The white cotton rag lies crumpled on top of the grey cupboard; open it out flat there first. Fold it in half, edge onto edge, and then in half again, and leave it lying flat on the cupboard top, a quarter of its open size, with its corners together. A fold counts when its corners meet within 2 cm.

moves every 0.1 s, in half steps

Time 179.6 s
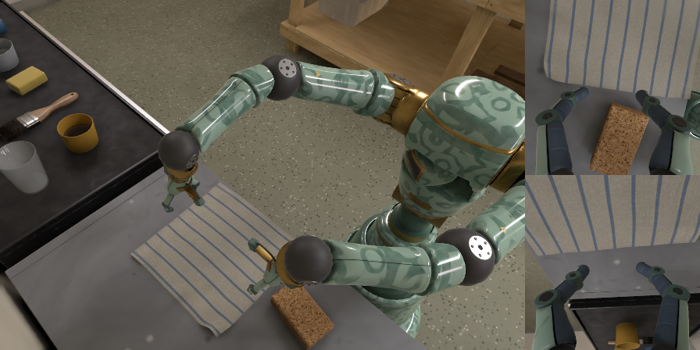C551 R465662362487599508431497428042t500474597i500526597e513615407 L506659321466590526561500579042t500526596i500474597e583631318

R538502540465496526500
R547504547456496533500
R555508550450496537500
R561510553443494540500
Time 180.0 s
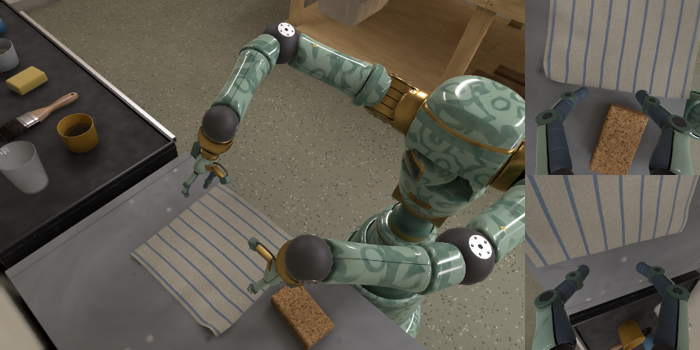C551 R472663370468593482436465431042t500474597i500526597e516617438 L506659321466591526561500579042t500526596i500474597e583631318

R565512553441492544500
R565510553441492544500
R553508546449494539500e589658584
R538506534463498528500
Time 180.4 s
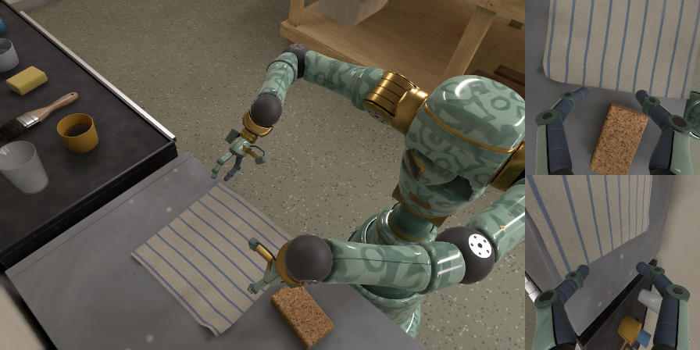C551 R485665381444560443459420456042t500474597i500526597e531650464 L506659321466591526561500579042t500526596i500474597e583631318

R524504521480500516500
R511500509491500507500
hold
hold
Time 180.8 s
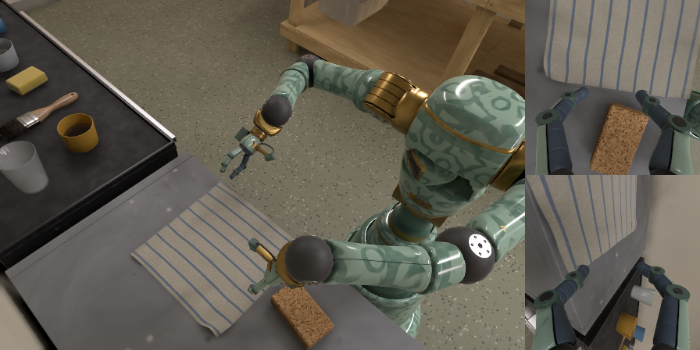C551 R488665384440549437466413464042t500474597i500526597e538657467 L506659321466590526561500579042t500526596i500474597e583631318

hold
R502498500
hold
R500498500
R500498500
hold
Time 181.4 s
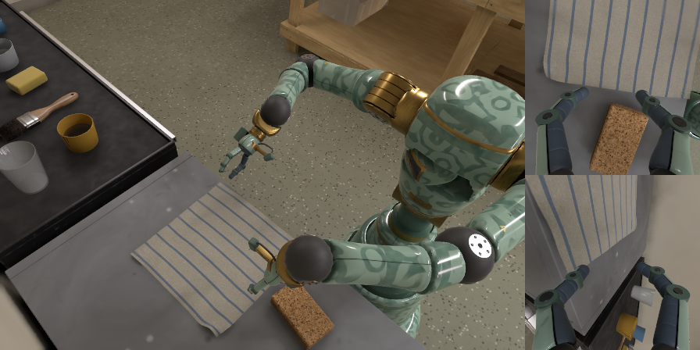C551 R487665384440550437466413464042t500474597i500526597e538657467 L506659321466591526561500579042t500526596i500474597e583631318

hold
R493498489513502493500
R481500476528504487500
R468502462545506479500
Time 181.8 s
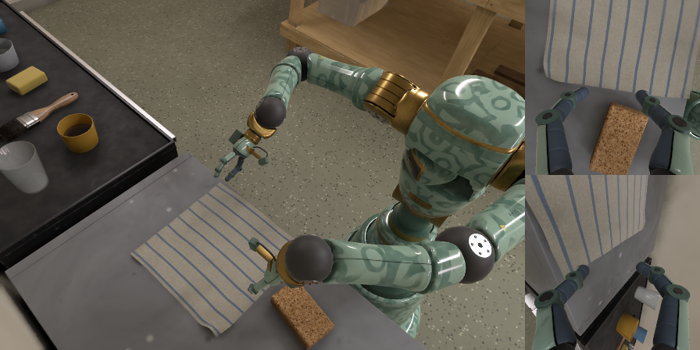C551 R484666381443562446459421454042t500474597i500526597e532650464 L506659321466591526561500579042t500526596i500474597e583631318

R457502455557508472500
R451500450566510469500e424326365
R450498446568510469500e446362331
R450500442566510469500e464412313
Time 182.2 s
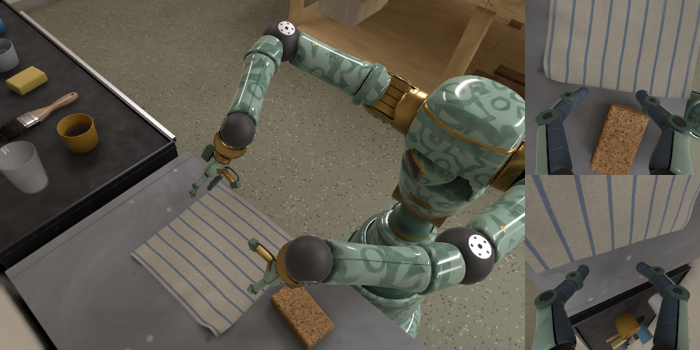C551 R474667372455588481443456431042t500473597i500526597e516617439 L506659321466591526561500579042t500526596i500474597e583631318

R452500442564510471500e481460309
R463500450553506476500
R476500463538504482500
R488498483521504490500
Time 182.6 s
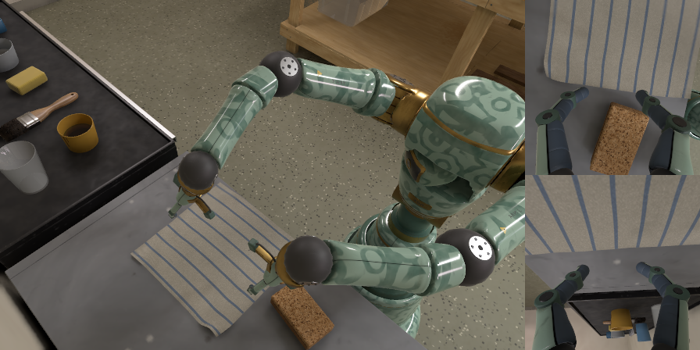C551 R465668362474594521434499424042t500473597i500526597e514614405 L506659321466591526561500579042t500526596i500474597e583631318

hold
R502496500
hold
R504498500
R504498500500500500500
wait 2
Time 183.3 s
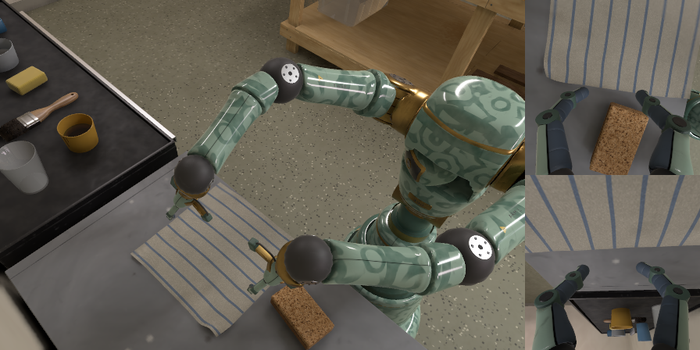C551 R465668362474594523434500425042t500473597i500526597e514615402 L506659321466591526561500579042t500526596i500474597e583631318

hold
hold
R506498503
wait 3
R513496511487498507500
